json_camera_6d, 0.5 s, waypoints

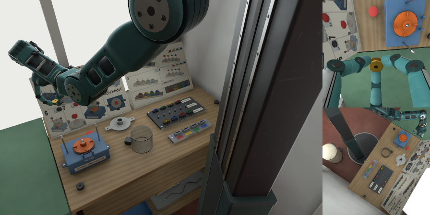R -424 -26 882, 0 80 60, -5 60 -80, 21, tips 0 -19 152, 17 10 152, -16 9 152. Base. Camera 759, 0 -80 -60
{"arm": {"position": [-0.424, -0.026, 0.882], "rotation": [0.999, 0.028, -0.040, -0.049, 0.600, -0.798], "gripper": 0.021, "thumb": [0.000, -0.019, 0.152], "index": [0.017, 0.010, 0.152], "middle": [-0.016, 0.009, 0.152]}, "base": [0.000, 0.000, 0.000]}

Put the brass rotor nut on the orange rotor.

{"arm": {"position": [-0.381, 0.032, 0.887], "rotation": [0.955, -0.180, 0.234, 0.295, 0.575, -0.763], "gripper": 0.006, "thumb": [0.000, -0.013, 0.149], "index": [0.009, 0.004, 0.148], "middle": [-0.008, 0.003, 0.149]}, "base": [0.000, 0.000, 0.000]}
